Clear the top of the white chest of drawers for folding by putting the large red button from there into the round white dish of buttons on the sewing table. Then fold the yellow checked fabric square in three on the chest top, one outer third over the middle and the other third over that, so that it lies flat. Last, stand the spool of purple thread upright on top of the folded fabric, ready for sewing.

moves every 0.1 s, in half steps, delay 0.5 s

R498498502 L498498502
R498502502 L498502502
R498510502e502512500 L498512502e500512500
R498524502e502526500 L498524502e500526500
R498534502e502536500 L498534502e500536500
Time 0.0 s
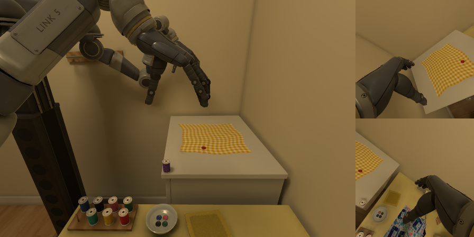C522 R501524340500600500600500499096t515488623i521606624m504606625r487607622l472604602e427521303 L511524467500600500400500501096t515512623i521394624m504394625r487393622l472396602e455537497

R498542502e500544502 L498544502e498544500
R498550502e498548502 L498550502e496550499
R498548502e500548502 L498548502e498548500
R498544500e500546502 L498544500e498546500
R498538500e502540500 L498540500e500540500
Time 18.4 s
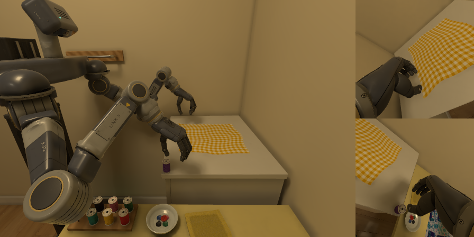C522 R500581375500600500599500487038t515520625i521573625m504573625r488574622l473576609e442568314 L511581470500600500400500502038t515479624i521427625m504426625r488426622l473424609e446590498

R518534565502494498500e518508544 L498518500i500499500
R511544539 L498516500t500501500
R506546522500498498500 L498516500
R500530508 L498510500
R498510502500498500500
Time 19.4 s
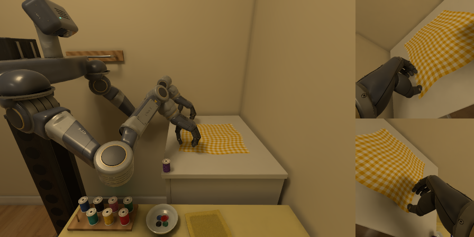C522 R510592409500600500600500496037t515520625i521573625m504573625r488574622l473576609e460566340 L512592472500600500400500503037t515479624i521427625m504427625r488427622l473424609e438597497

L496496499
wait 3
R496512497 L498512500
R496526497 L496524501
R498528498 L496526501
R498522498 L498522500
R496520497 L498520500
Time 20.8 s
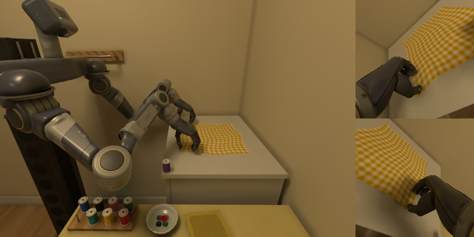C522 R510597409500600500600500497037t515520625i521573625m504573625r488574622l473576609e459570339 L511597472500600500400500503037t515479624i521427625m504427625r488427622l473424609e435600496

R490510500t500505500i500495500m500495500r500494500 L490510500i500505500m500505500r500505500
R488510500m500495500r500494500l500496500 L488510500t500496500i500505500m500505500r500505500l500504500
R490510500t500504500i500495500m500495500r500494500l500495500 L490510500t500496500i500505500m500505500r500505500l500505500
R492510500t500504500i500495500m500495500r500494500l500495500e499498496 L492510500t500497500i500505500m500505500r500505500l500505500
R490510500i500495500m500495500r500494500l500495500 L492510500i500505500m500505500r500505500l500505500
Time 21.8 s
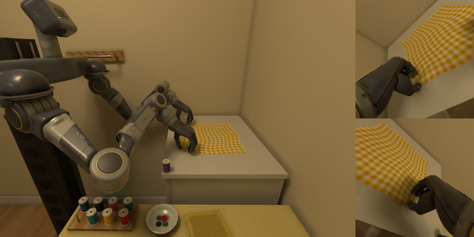C522 R508598409501600500600499497022t515527624i521565625m504565625r488564622l473568609e458571338 L509598472501600500400501503021t515471624i521434625m504435625r488435622l472432609e432602495

Rt500503500i500496500m500495500r500495500l500495500 Lt499497500i500505500m500505500r500505500l500506500
Rt500503500i500496500m500495500r500495500l500495500 Lt499496500i500506500m500505500r500505500l500506500
Rt500504500i500495500m500495500r500495500l500495500 Li500506500m500505500r500506500l501506500
R496508499t500505500m500495500r500495500l500494500 L496510499t500495500i500507499m500506500r500506500l501506500
R496504499t500505500i500495500m500495500l500494500 L496506499t500494500i500508498m500506499r500505500
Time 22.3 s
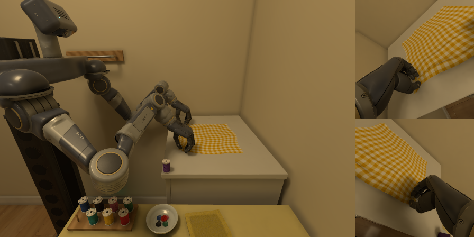C522 R507598409501600500600499497010t515532624i521558625m504558625r488556622l472561609e458571338 L508598472501600500400501503010t516466624i521441625m504442625r488442622l472440609e431602495

R498496500t500507500i500494499m500495500 L498498500t500498499i500504499m500502499
R500486502t499506499 L500488498t501485495i499509497m500505497
R504472503t501513496i499493498m500496498 L502476498t503474489i498515494m501508496
R504466503t502524490i499487495m501493496 L503468496t504467484i498519491m501510495
R502476500t504533484i498483492m501491495 L502476498
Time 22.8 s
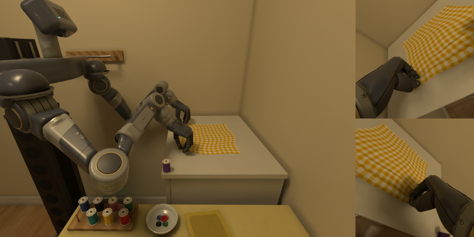C522 R507598409500600500600500497002t516535625i521553626m504551626r488548622l472552610e458571338 L508598472501600500400501503000t515464625i521448626m504449626r488451622l472450610e431602495

Rt504530485 L500490500
Ri494485493
Rt502504499i498498499m500501499r500504500l500504500
Rt502504499
Rt502502499i498498499m500502499 Lt504469485
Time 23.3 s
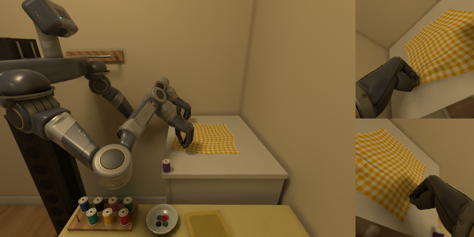C522 R508594409500600500600500497000t515541624i522549625m504546625r488547622l472549609e459568339 L508594472500600500400500503000t514462624i519449626m505451625r488453622l473452610e435600496

Rt501500500i499500500m499502500
R498500498t501500499i501500500
Ri501500500
R498500500t501501499
hold
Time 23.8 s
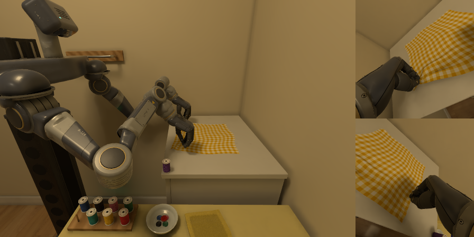C522 R508593409500600500600500497000t514544623i522549625m504548625r488549622l472552609e460568339 L509593472500600500400500503000t515460624i521451625m505451626r488453622l473452610e436599496

Ri500501500
R490498500500502498500t501499500i501505502m500502500r500502500l500502500
R477498504500504498500t501490501i501513503m500509501r499511501l498510501
R470498507500506498500t501480501i501521502m500519500r500516500l499518500
R468498508500508498500t501479501i500523500m500522501r500518500l501520500e503500507
R475498505500506498500i499517498m501515499r501511499l503510499
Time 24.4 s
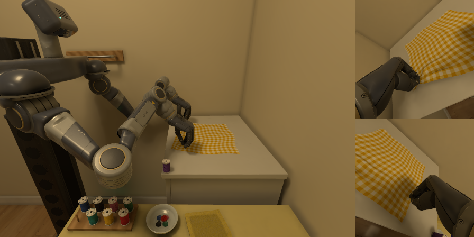C522 R508593409500600500600500497000t513542623i522549625m503550625r488551622l472553609e459568339 L509593472500600500400500503000t515460624i521451625m505450626r488453622l473452610e436599496

R487500502i499509498r500509499l502507499
hold
R498500500
hold
R500504502t501501500i499499500
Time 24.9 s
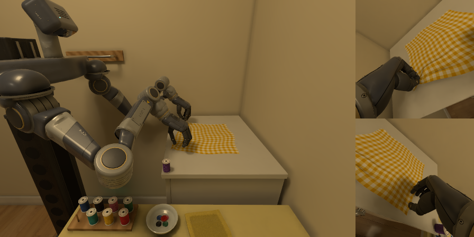C522 R503593411502600500600498492026t514525624i523566627m503567626r487565622l471569610e460569340 L509593472500600500400500503000t515460624i521451625m505450626r488453622l473452610e436599496

R501516504
R501524506
R501522504
R500518502
R498518500
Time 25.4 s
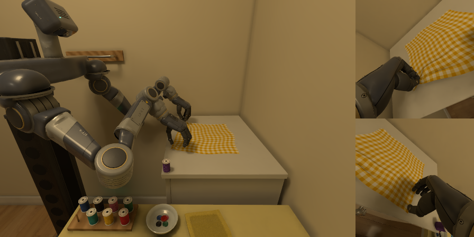C522 R501593411502600500600498491040t514518624i522575626m504574625r488574621l473576609e460569340 L509593472500600500400500503000t515460624i521451625m505450626r488453622l473452610e436599496

R498514500
hold
R500510500498500500500
hold
R498510498
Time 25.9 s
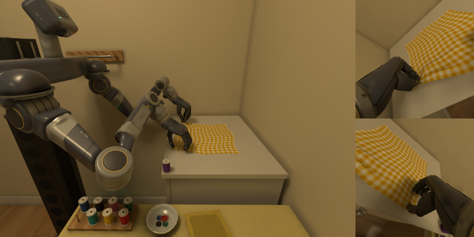C522 R502598412502600500600498491039t515520624i521574626m504574625r488574621l473576609e459571341 L509593472500600500400500503000t515460624i521451625m505450626r488453622l473452610e436599496

Rt501501501
R496510499t500504501i500495500m500496501r500496500l500495500 L494498499
R492510499 L486498499
R490510498t500504500i500494500m500495500r500496500l500495500 L482500501
R490510498t501505500i500494500m500494500r500496500l500495500 L484500501
R490510498i500494500m500494500r500496500l500495500 L485500501
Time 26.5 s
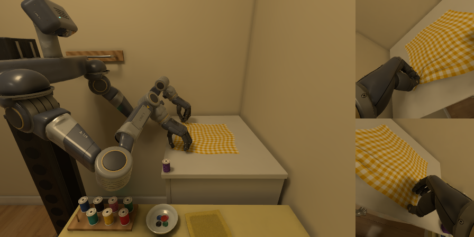C522 R502598412502600500600498491039t515519624i521573625m504574625r488574621l473576609e459572341 L509593472500600500400500503000t515460624i521451625m505450626r488453622l473452610e436599496

R490510498t500503500i500494500m500495500r500496500l500495500 L487498502
R492510499t500503501i500494500m500494500r500496500l500496500 L488498500
R492510500t500503501i500494500m500494500r500496500l500495500 L486500499
R490510500i500494500m500494500r500496500l500496500 L486500499
R490512500t500504500i500494500m500494500r500496500l500496500e499500496 L485500501
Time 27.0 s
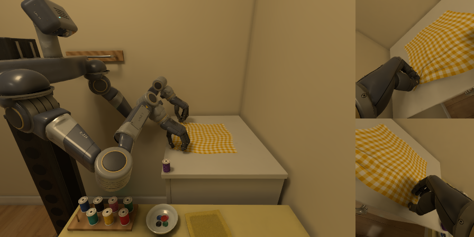C522 R500598412502600500600498491026t515525624i521566626m504567626r488569621l473569609e458572341 L505593472500600500400500503000t515460624i521451625m505450626r488453622l473452610e434600496

R492510499t500504500i500494500m500494500r500496500l500495500 L487500502
Rt500504500i500494499m500494499r500496500 L490498500
Rt500504500i500493499m500494500r500496500l500495500 L494498499
Rt500504500i500494499m500495500r500496500l500495500
Rt500505500m500495500r500496500l500495500 L498500500
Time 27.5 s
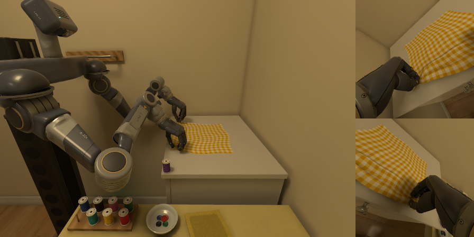C522 R499598413502600500600498491012t515531624i521558626m504559626r488563621l473563609e458572341 L502593472501600500400501503000t515460624i521451625m505450626r488453622l473452610e432601496

R498508498t500506500m500496500r500496500l500495500
R498502498t501513496i499493497m500496498r500491500l500495500
R500494498t503525490i498486494m500492496
R502482500t504535484i498481491m501489494
R504468501t505535484
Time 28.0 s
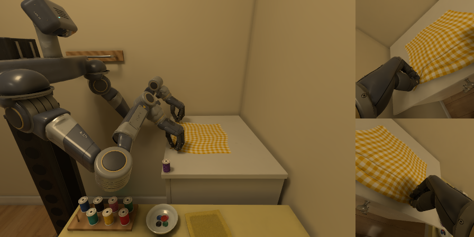C522 R498598413502600500600498491000t515535625i521550626m504550626r488557621l472555609e458572341 L500593472501600500400501503000t515460624i521451625m505450626r488453622l473452610e431602496

R502470500
R500484502
hold
hold
R498500498
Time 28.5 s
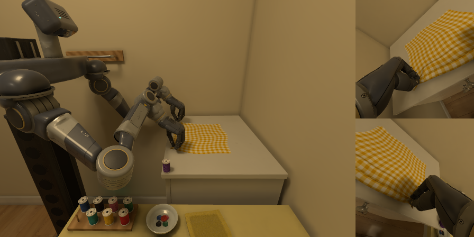C522 R499596413502600499600498491000t514535625i519549625m505550627r487547621l472549609e459571342 L500593472500600500400500503000t515460624i521451625m505450626r488453622l473452610e431602496

R505496495501500506500t503530487i498483492m497490495 L507492497501500506500t504474488i498516493m499508496
R516490493503498517500t503527489i498484493m497491495 L524480492501500518500t503477490i499514494m499507496e560458516
R526488491505498527500t502524491i498486494 L538476491501500529500t503480492i498512495e581438515
R530488491505498529500t502523492i497487495m500492496 L542480492500500533500t503486494i497509496m501505497
R528488491505496529500t504520493i497490496 L540486493500500533500t504487495
R526492491505496529500t504519493i497491496 L540492495502500533500t505487495i500509496m501505497
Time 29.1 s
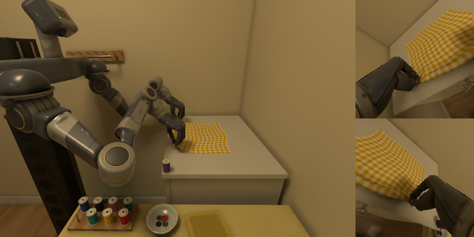C522 R499593413502600499600498491000t515536625i521550625m508550627r488547621l472549609e460569342 L500593472500600500400500503000t515460624i521451625m505450626r488453622l473452610e431602496

R530498491507498530500 L540500495502500533500t505490497i501505498m500503498r500496500l500496500e552438494
R536504493507498530500 L542510496502500533500t505491497i501504498e547438491
R538510495505498527500t504518494 L542516496502500533500t504493498i500503499m500502499
R536514495503498525500 L539520497500500531500t503495498i499504498m501502498
R525512497503498519500 L527516497500500520500t502502500i500501499m500500499
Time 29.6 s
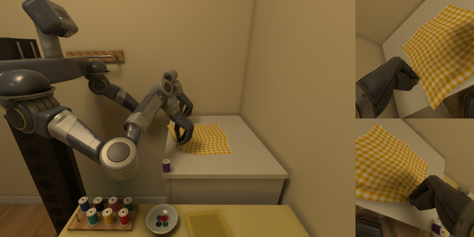C522 R505590411482598502598518493000t513537625i522548625m503550626r488547621l472549609e463565344 L508589471478598500402478503000t512455623i519452625m504451626r488453622l473452610e449588497

Rt505518494 L510508500500498508500t502503500i500500499
R498500498 Lt502501500
hold
hold
Lt502499499i501498500
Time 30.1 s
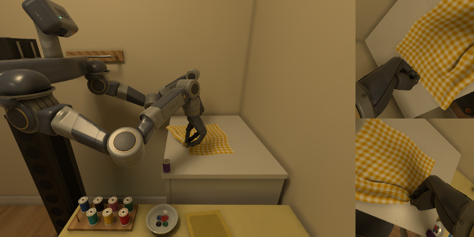C522 R513591410455589506589545497000t512537625i521548625m503549626r488547621l472549609e466560351 L518590470448586502414448503000t513455623i522450626m503450626r488449622l473448610e462571493

hold
Rt505517494 L498500500
hold
Rm501494497 Li501497501m501501500
Lt501499500
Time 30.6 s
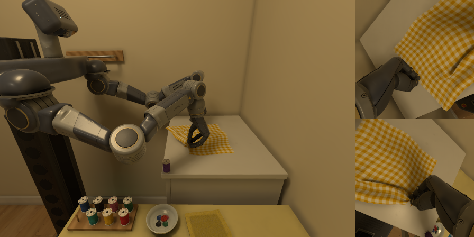C522 R515592409450586507586550498000t512537625i521548625m503549626r488547621l472549609e466560352 L520592470443582502418443502000t512458623i521452625m503449625r488449622l473448610e463569492

Ri499491497
hold
R498498500
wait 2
R498500500 L498498498
Re500492498 L498492498
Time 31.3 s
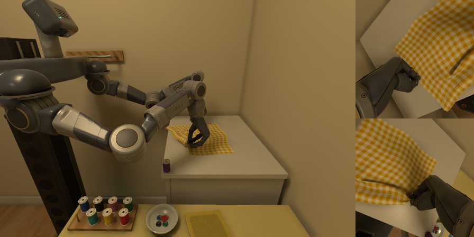C522 R515592409450586507586550498000t512537625i521548625m503549626r488547621l472549609e466560352 L521592470443582502418443502000t513458622i522452625m504449625r488449622l473448610e463570492

Re500488498 L498484500e502482498
Re498486500 L498476500e502474500
Re496486501 L496472499e502468498
Re494484501 L496468499e500464498
R496502499e494482501 L498464500e500462498
Re494480501 L498460500e502458498
Re494480501 L498460500e502458498
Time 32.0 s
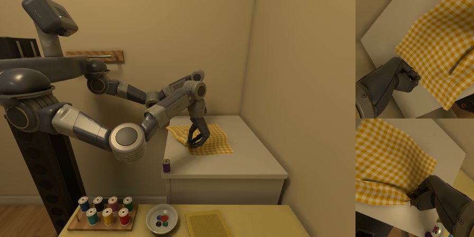C522 R515592409450586507586550498000t512537625i521549625m503549626r488547621l472549609e466558352 L521590470443582502418443502000t513458622i522452625m504449625r488449622l473448610e463568492

Re496478501 L498462500e502460498
Re495482503 L498466500e502464498
Re495484503 L498470500e503468496
R498498500e497486504 L496476499e503476496
Re499490504 L496484499e502484498
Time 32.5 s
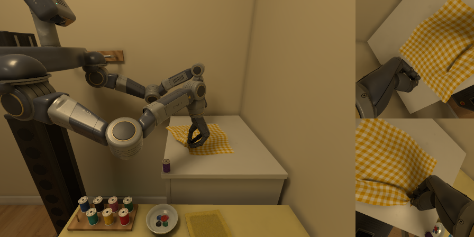C522 R515593409450586506586551498000t512537625i521549625m503549626r488547621l472549609e465554351 L521583470443582502418443502000t513458622i522451625m504449625r488449622l473448610e463559492

hold
hold
hold
R498496500 Lt501499500
Li500499500
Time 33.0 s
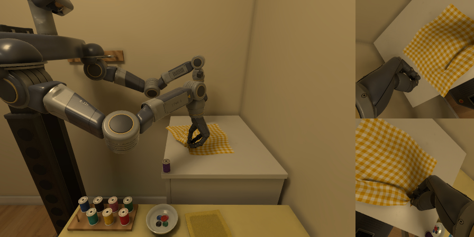C522 R515593409450586507586551498000t512537625i521549625m503549626r488547621l472549609e463549351 L521573470443582502418443502000t513458622i523451625m504449625r488449622l473448610e463550492

L496498499i501498500l500499500
L484504499498502489500t501504500i500493501m500496500r500495500l499495500
L466512498498504477500t501515501i502483503m499485502r499486501l499487501
L454516497498506469500t501522501i501475501m500481500r500481500l500481500
L452516497497506465500t501519501i501478501m500487499r500486500l500486500
L452518497495506464500i499485499m500490499r501491499l501492499
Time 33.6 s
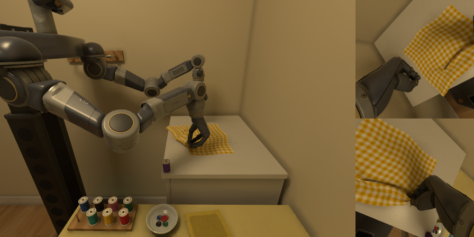C522 R515592409450586507586550498000t512537625i521549625m503549626r488547621l472549609e463549351 L521572470443582502418443502000t513458623i523451625m504449625r488449622l473448610e463550492

L450518495495506464500i498494498m500494500r500494499l500494499
L450518495496506467500
L450518497496506467500r500498500
L450520497495508464500t500499500
L450520497495508464500t501499501i500501500
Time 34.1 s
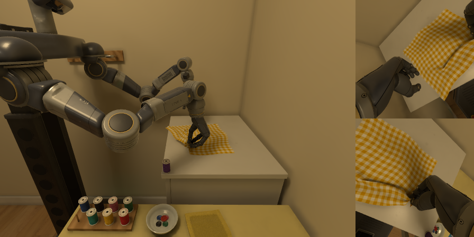C522 R515592410450586507586550498000t512537625i521549625m503549626r488547621l472549609e463549351 L513576469462592502408462506029t514477624i523432627m504433626r487432622l472430610e452564497

L450520497497506465500
L450522495496506467500
L452522495496506467500
L452522495496506467500
L456520496496506469500
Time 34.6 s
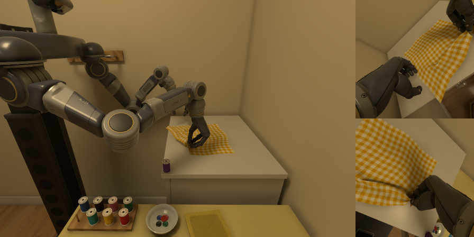C522 R515592410450586507586550498000t512537625i521549625m503549626r488547621l472549609e463549351 L501582468495600498401495513039t514481624i521426625m504427626r488426621l472424609e428584496

L460518496495504473500
L474512499497502483500
hold
hold
hold
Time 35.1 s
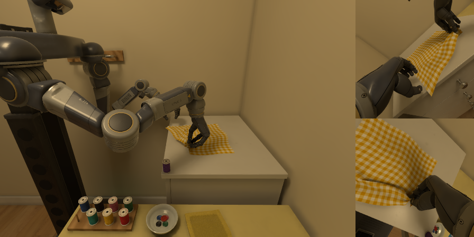C522 R515592410450586507586550498000t512537625i521549625m503549626r488547621l472549609e463549351 L490587468527596494406528518038t515480625i521427625m504427626r488426622l472424609e393595472

L498500500500500500500
hold
hold
hold
Le495502517
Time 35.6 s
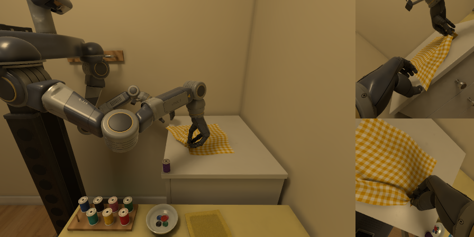C522 R515592409450586507586550498000t512537625i521549625m503549626r488547621l472549609e463549352 L485590467540591491411541519038t515480625i521427625m504427626r488426622l472424609e380591455

Le493504527
Le493504525
Le496504522
Le496502522
L494506499499500496500
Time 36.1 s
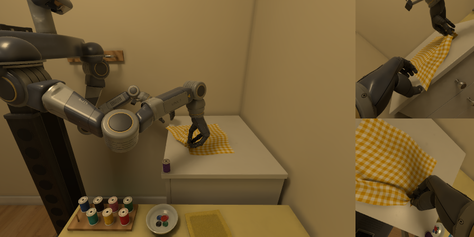C522 R515592409450586507586550498000t512537625i521549625m503549626r488547621l472549609e463549352 L485590467540591491411541519038t515480625i521427625m504427626r488426622l472424609e379591455

L486522497497502483500e445480477
L478538496495502473500e419464466
L474544497494502466500e412458483
L481544503493498470500e431466507
L501534504496496479500e470486519
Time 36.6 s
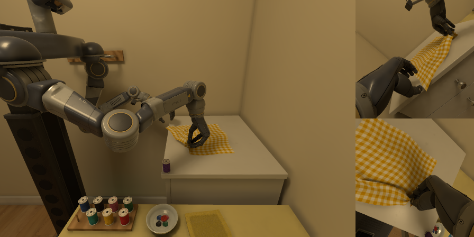C522 R515592409450586507586550498000t512537625i521549625m503549626r488547621l472549609e463549352 L485590467540591491411541519038t515480625i521427625m504427626r488426622l472424609e377591461

L518522499496498487500
L527512495498500491500
L524506492499500494500
L511502494
hold
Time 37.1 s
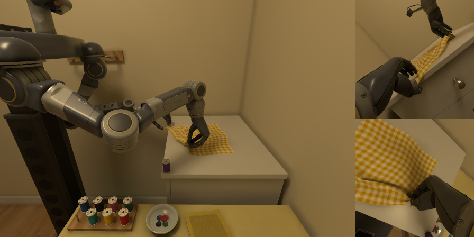C522 R515592409450586507586550498000t512537625i521549625m503549626r488547621l472549609e463549352 L481599466559580487422560517038t515480625i521427625m504427626r488426622l472424609e359583457

L498498500
hold
L498496500501502504500t500494500i500505500m500506500r500505500l500506500
L498494498503502515500
L501490496505500525500t500494500i500505500m500506500r500505500l501506500
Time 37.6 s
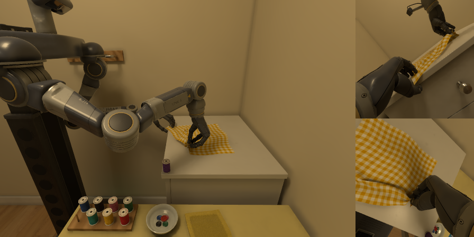C522 R515592409450586507586550498000t512537625i521549625m503549626r488547621l472549609e463549352 L487602466565575486427567516038t515480625i521427625m504427626r488426622l472424609e361585460

L502488500507500530500t500494500i500505500m500506500r500505500l501506500
L502488502508500534500t500494500i500505500m500506500r500505500
L502490500508498534500t500494500i500505500m500506500r500505500l500505500
L502490500508498534500t500494500i500505500m500506500r500505500l500505500
L504492501508500534500t500494500i500505500m500506500r500505500
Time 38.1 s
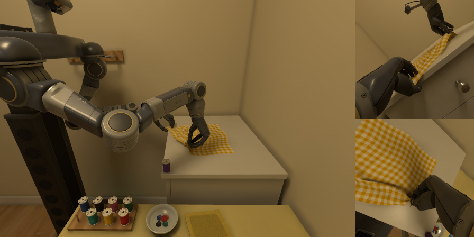C522 R515592409450586507586550498000t512537625i521549625m503549626r488547621l472549609e463549352 L487602465559579487422561517028t515475625i521431625m504432626r488431622l472429609e362585460

L506492501508500534500t500494500i500505500m500506500r500505500l500504500
L506492499506500532500t500494500i500506500m500506500r500505500l500504500
L507494497505500527500t500494500i500506500m500506500r500505500l500504500
L507494497504500523500t500494499i500506499m500506499r500505500l500505500
L505494497503500517500t500493499i500506499m500506499r500505500l500505500
